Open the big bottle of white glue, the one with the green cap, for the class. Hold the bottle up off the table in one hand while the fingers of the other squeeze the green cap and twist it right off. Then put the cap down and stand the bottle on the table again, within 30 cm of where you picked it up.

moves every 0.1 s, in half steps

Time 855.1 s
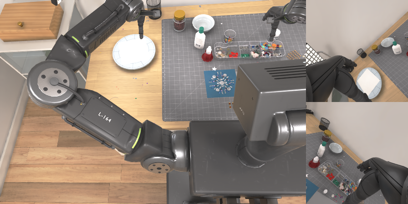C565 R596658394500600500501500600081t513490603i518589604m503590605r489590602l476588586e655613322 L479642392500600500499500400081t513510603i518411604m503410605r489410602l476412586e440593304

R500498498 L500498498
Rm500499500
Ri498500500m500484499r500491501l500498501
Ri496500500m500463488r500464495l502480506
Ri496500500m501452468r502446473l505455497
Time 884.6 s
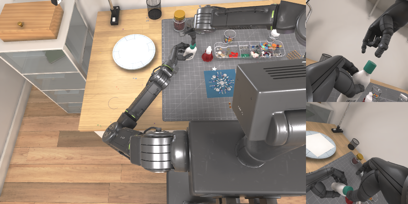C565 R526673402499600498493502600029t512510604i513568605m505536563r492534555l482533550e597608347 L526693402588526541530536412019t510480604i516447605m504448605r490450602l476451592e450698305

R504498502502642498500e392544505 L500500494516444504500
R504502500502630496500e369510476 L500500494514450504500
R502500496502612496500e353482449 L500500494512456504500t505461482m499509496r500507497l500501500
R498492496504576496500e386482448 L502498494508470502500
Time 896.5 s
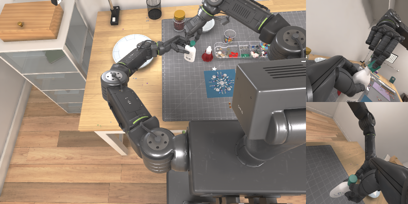C565 R528678402500600500407500464007t514526604i513553605m506538553r491535547l482535542e593636354 L526693404587519455452522415019t511479605i516446605m503448605r490450600l477453591e453661341

R509474482498504502500t502519493i502480492
R513464472494510502500t501518493i503482493
R517466459490520502500t501516494i503483494 L504498504500492500500
R520480443486530502500e580476494 L511500518500480500500i499520492
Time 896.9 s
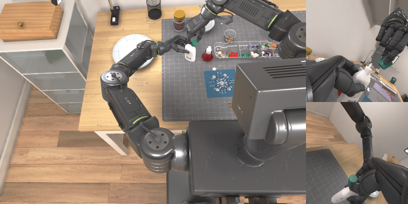C565 R530673397499600496404498471007t514526604i513553605m506538553r491536547l482535542e600633354 L526693405589519458454522414019t511479605i517447605m504448605r489450600l477453591e453661341

R520502433482536501500e586484491 L517502533498468500500
R520526433480538501500 L519502541498460498500
R518542439480540501500i502482493 L519504543498456498500t505463482i502522490
R516554444480540501500t501517494 L519504543498456500500
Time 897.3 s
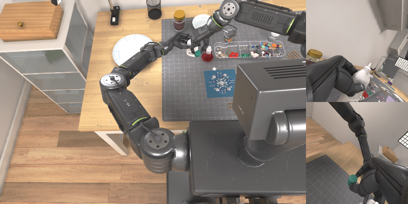C565 R532678386497599486400496495007t514526604i513553605m506538553r491536547l482535542e615631352 L529694413596518479475522406019t512479605i513446605m503448605r489451600l477453591e452664339

R516558448480540503500 L519504543498456500500
R516560450480540503500 L521504543498456500500i504524490
R513562452480538503500e538512489 L521506541498456498500
R513562454480538501500e532504489 L521504541498456498500
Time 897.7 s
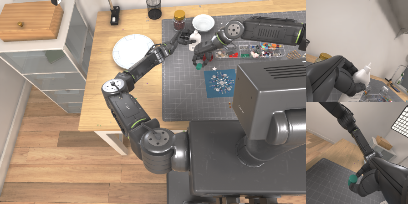C565 R535689377490597476402495519007t514526604i513553605m506538553r491536547l482535542e625633349 L533695422598518504500521402019t513479605i516446605m503448605r489451600l477453591e453670337

R513564456482538501500t501516495i503483494e524500491 L523506541498456500500t502463482i501522491
R513566458482540501500 L523506541498456500500
R511568462482540501500 L523512541498456500500
R509570470480540501500 L521516539498454498500i499519492
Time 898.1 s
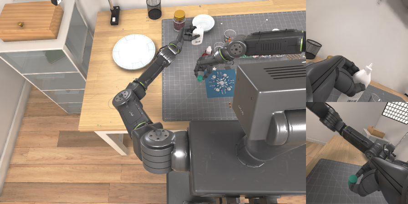C565 R536701370483593468410498543007t514526604i513553605m506538553r491536547l482535542e628633348 L537696431594518528525520405019t512479605i519447606m504448605r489449600l477453591e461684334

R507574478482538501500t500515495i503484495 L513528530498458498500
R506576484482538501500t500514495i503485495 L505538518498462498500
R504574490484536502500t500513495i502486495 L502536508498472498500i497518493
R502568494486530502500t500512496i501487495 L500524502
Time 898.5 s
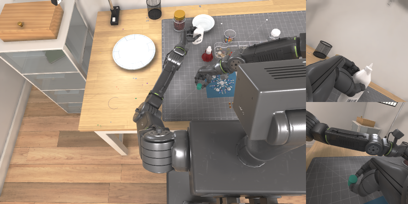C565 R537714368474589463422503562007t513526604i513553605m506538553r491536547l482535542e626633349 L538702435587518546543519412019t512479605i519446605m504447605r489449601l477453591e478700326

R502560498492520500500
R500550498496510500500t501516494i503484494 Li499520492
R500536498t502520492i504480492
Rt502523491i504478491
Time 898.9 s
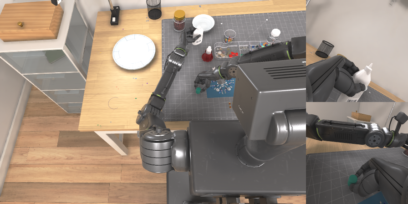C565 R537723368471588462426505567007t513527604i516553605m506538553r491536547l482535542e622636350 L538703435586517548545518412019t512479605i519446606m504447605r489449601l477453591e481702325

Rt502524490i503476489
Rt504527488i502472486
Ri503473487
Rt505525489i504475488
